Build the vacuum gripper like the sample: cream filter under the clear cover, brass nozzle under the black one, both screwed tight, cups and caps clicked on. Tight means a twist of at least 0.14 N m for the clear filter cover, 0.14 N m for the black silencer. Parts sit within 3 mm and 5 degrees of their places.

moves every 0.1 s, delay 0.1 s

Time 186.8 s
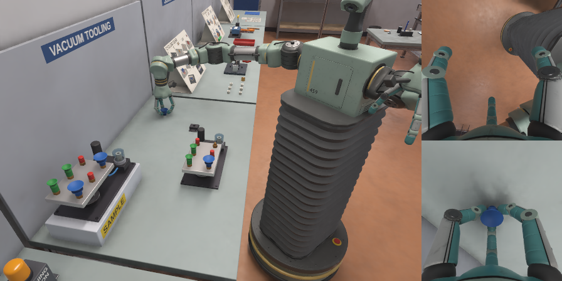C535 R444665556500600500541500409023t500481646i518510645m483510645e510597579 L626584397500600500441500581142t500582647i571459647m429459647e681558369

R506487493500491501500
R512479483500486500500
R520475471500483500500
R528473458500482500500
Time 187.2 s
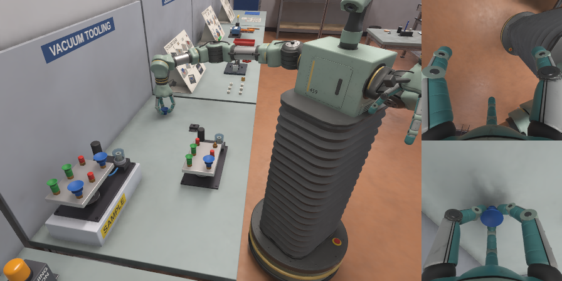C535 R445662554500600500548500412023t500481646i518510645m483510646e510596581 L626584397500600500441500581142t500582647i571459647m429459647e681558369

R534473451500482500500
R536473446500482500500
R537474445500482499500
R537475445500482499500
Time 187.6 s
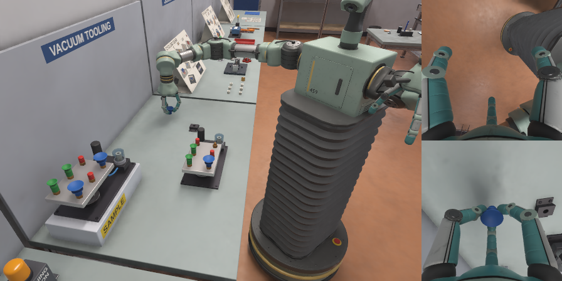C535 R454654539499600500565501424023t500481646i518510645m483510646e511592582 L626584397500600500441500581142t500582647i571459647m429459647e681558369

R537475445499482499500
R537475445499483500500
R536475445499482500500
R536475445500482500500
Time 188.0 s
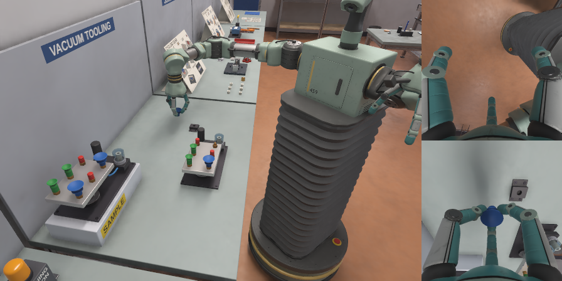C535 R468645518500600500581500441023t500481646i518510645m483510646e507589575 L626584397500600500441500581142t500582647i571459647m429459647e681558369

R536475445500482499500
R537475445500482499500
R537475446500482499500
R537475446500482500500
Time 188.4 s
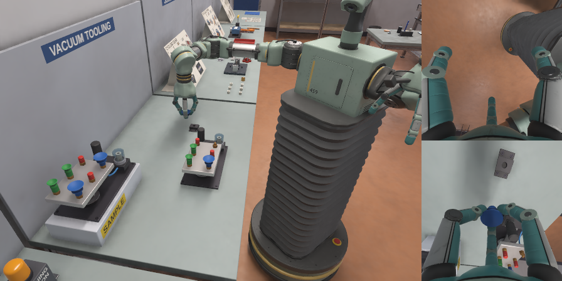C535 R479637499500600500591500459023t500481646i518510645m483510646e503586564 L626584396500600500441500581142t500582647i571459647m429459647e681558369

R537475446500482500500
R537475446500483500500
R536475446499482500500
R534477449499482500500
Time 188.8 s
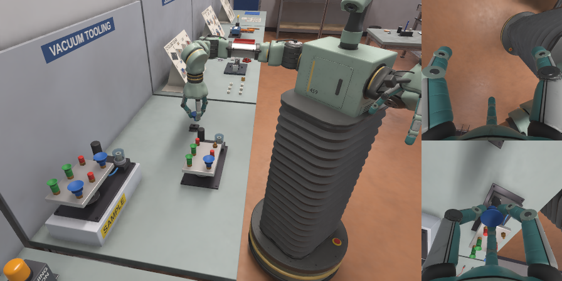C535 R490630483500600500597500476023t500481646i518510645m483510646e501582552 L626584396500600500441500581142t500582647i571459647m429459647e681558369

R531480453499482500500i484492493
R527485459500482500500
R524491466500482500500
R520498472500482500500
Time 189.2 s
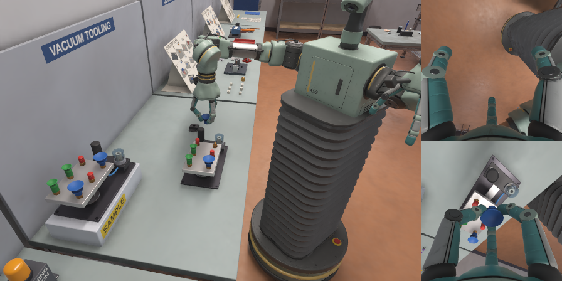C535 R501623465500600500600500500023t500481646i517510646m483510646e501577533 L626584396500600500441500581142t500582647i571459647m429459647e682558369

R516504478499483500500
R512510483499483500500
R509515488500485500500
R506518493500487500500
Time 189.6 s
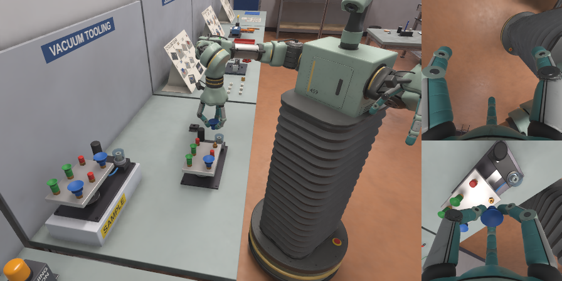C535 R506624458500600500599500517023t500481646i517510646m483509646e501577528 L626584396500600500441500581142t500582647i571459647m429459647e682558369

R504519496500491500500
R502515499499494500500
hold
Ri484492492m515493492
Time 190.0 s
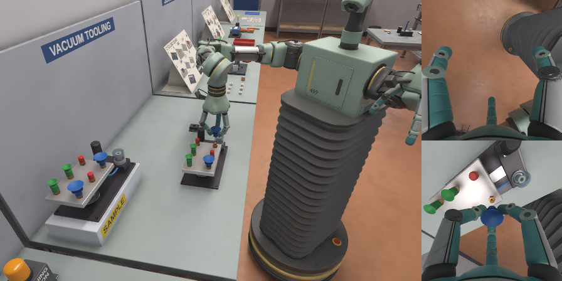C535 R507630456500600500596500529023t500481646i517510646m483509646e501580525 L626584396500600500441500581142t500582647i571459647m429459647e682558369

hold
R501499501500500500500
hold
hold
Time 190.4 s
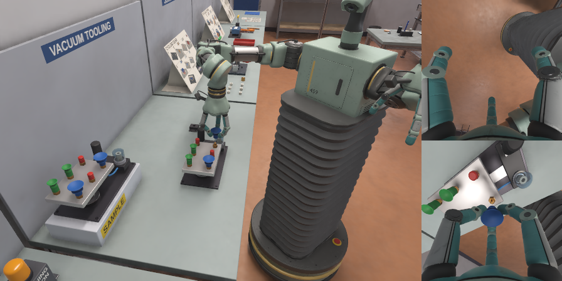C535 R507631456500600500595500530023t500481646i517510646m483510646e501581526 L626584396500600500441500581142t500582647i571459647m429459647e682558369

hold
R500499502
hold
R499499503
R499499503
R499499503
hold
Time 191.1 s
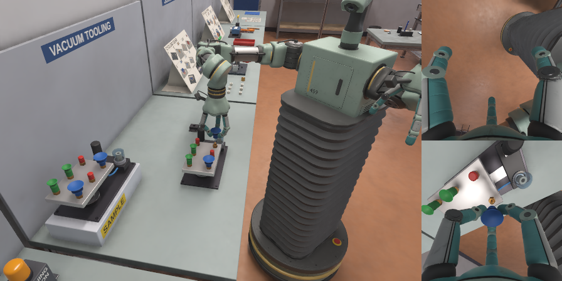C535 R507631456500600500595500530023t500481646i517510646m483510646e501581526 L626584396500600500441500581142t500582647i571459647m429459647e682558369

hold
hold
R500504502
R500509502500499500500
R500514501500495500500
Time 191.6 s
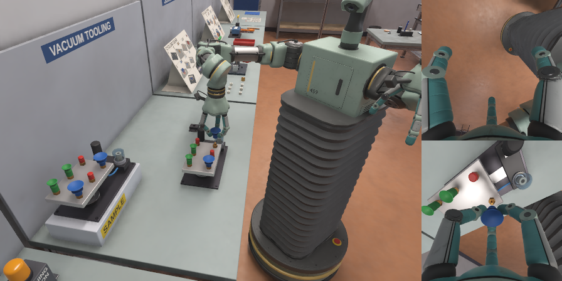C535 R507632456500600500595500530023t500481646i517510646m483510646e501581526 L626584396500600500441500581142t500582647i571459647m429459647e682558369

R500514501500490500500
R500512501500487500500
R501508501500486500500
R501505502500485500500
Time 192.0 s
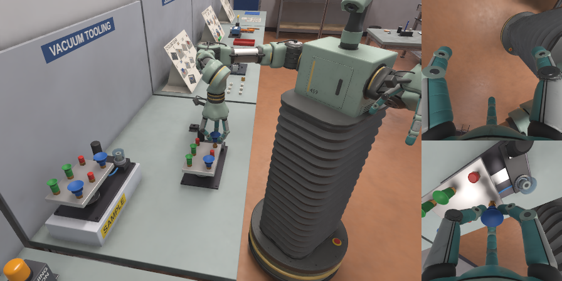C535 R507637456500600500592500540023t500481646i517510646m483510646e501584526 L626584396500600500441500581142t500582647i571459647m429459647e682558369

R501504502500485500500
R500504501500485500500
R500504501500486500500
R500502501500490500500
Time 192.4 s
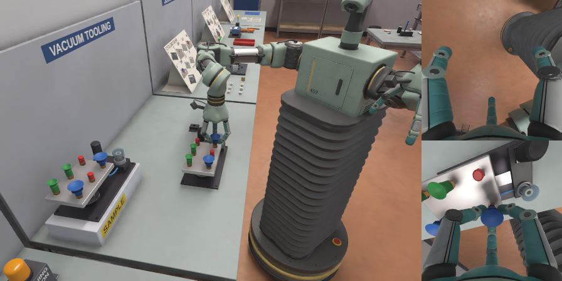C535 R507638456500600500584500554023t500481646i517510646m483510646e501583526 L626584396500600500441500581142t500582647i571459647m429459647e682558369

hold
hold
hold
hold
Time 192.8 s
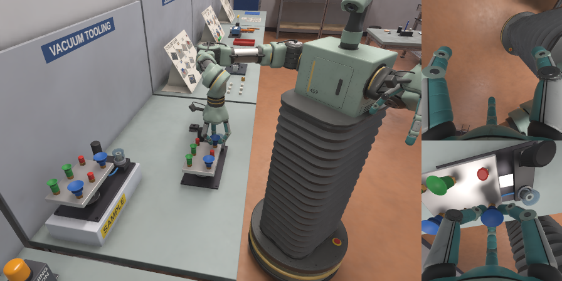C535 R507639456500600500579500561023t500481646i517510646m483510646e501583526 L626584396500600500441500581142t500582647i571459647m429459647e682558369

R501501502t500518491i476487484m523488486
R501503502t500523488i471484479m528485481
R501505502t500523487i470483478m529484480
R500506501
R500507501
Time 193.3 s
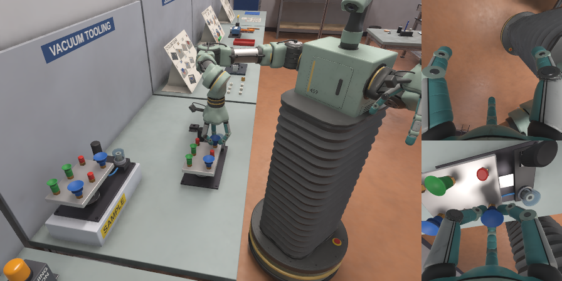C535 R507640456500600500579500561022t500482645i517510645m484510645e501584526 L626584396500600500441500581142t500582647i571459647m429459647e682558369

R500509501
hold
R501508502 L499499501
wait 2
Ri472483480m528483480
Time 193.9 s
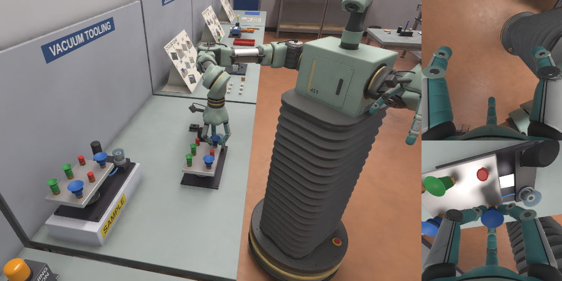C535 R507640456499600500579501561022t500482645i517510645m484510645e501584526 L626584396500600500441500581142t500582647i571459647m429459647e681558369

hold
R501505502
R501501502
R501498502
R501497502
R501496502
hold
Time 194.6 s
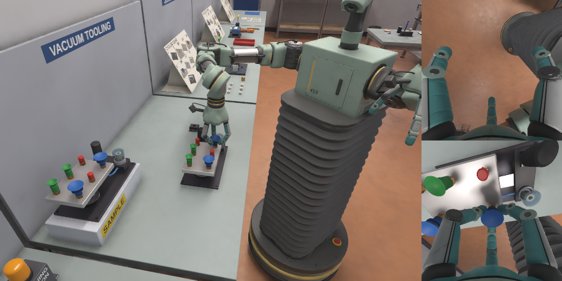C535 R507640456500600500579500561022t500482645i517510645m484510645e501584526 L626584396500600500441500581142t500582647i571459647m429459647e681558369

hold
R501498501t500517491i478487486m522487486
R501499501t500506497i492495496m508495496
Rt500499500i501500500m499500500
Rt500498500i501501500m498501500
Rt500498500i502502500m498502500
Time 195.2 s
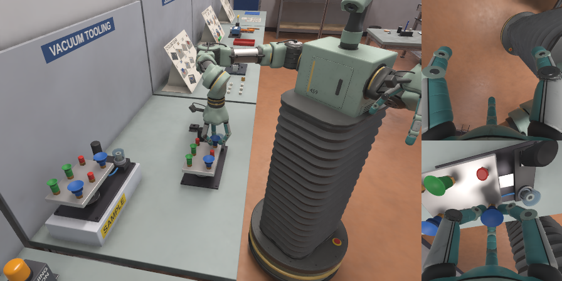C535 R507640456500600500579500561026t500480646i519510646m482510646e501584526 L626584396500600500441500581142t500582647i571459647m429459647e682558369

Rt500497500i503502500m497502500
Rt500487500i511507500m489506500
Rt500486501i511506501m488507501
R500499502
R500498502
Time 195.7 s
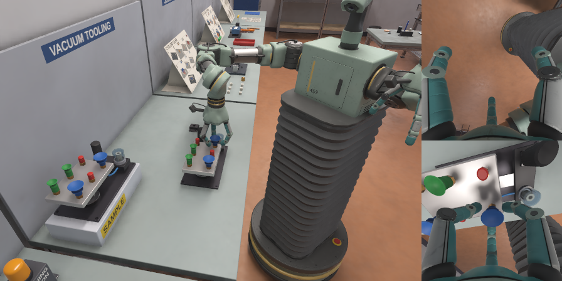C535 R507640456500600500579500561047t500468646i528516646m473515646e501584526 L626584396500600500441500581142t500582647i571459647m429459647e682558369

R500491502i502501500
R500481502
R501466502
R504455503
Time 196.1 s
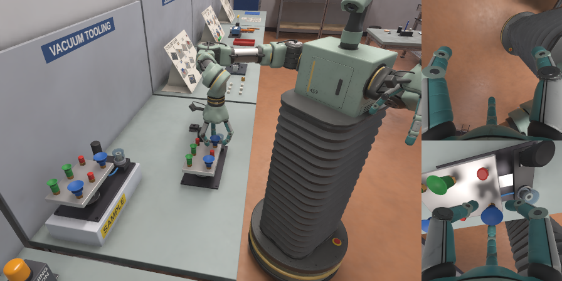C535 R507638456500600500579500561056t500464647i531518647m469518646e501582526 L626584396500600500441500581142t500582647i571459647m429459647e682558369

R512448509
R521447515
R530453522
R535461525
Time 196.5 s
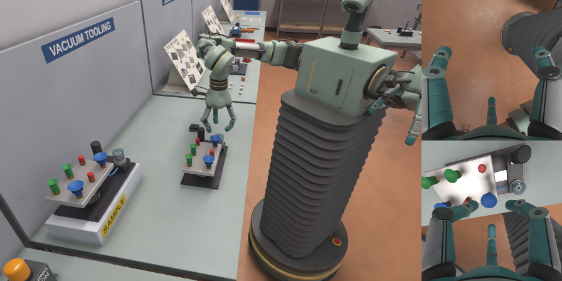C535 R510623458500600500579500561056t500464647i532518647m469518646e502573528 L626584396500600500441500581142t500582647i571459647m429459647e682558369

R534470525e501489511
R530476522e501492508
R523483518
R517487513
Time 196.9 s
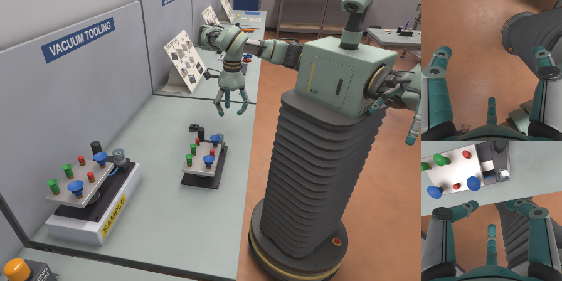C535 R522611466499600500579501561056t500464647i532518647m469518646e502566532 L626584396500600500441500581142t500582647i571459647m429459647e681558369

R510492508
hold
hold
hold
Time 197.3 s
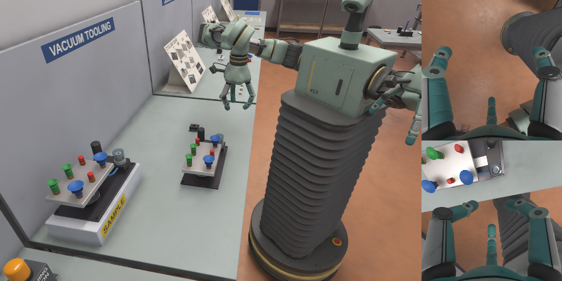C535 R525608468500600500579500561056t500464647i532518647m469518646e503565533 L626584396500600500441500581142t500582647i571459647m429459647e681558369

hold
hold
R501499501
hold
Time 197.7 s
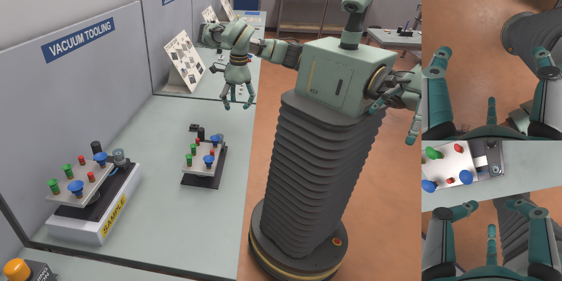C535 R525608468500600500579500561056t500464647i532518647m469518646e503565533 L626584396500600500441500581142t500582647i571459647m429459647e681558369

hold
R501499501
hold
hold
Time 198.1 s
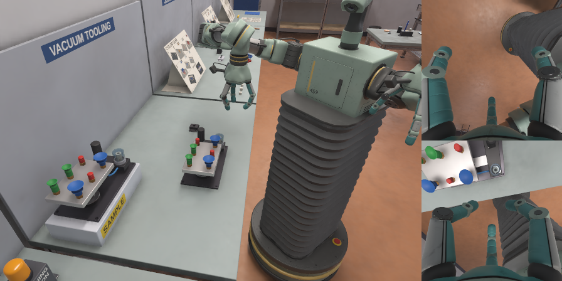C535 R525608468500600500579500561056t500464647i532518647m469518646e503565533 L626584396500600500441500581142t500582647i571459647m429459647e681558369

done
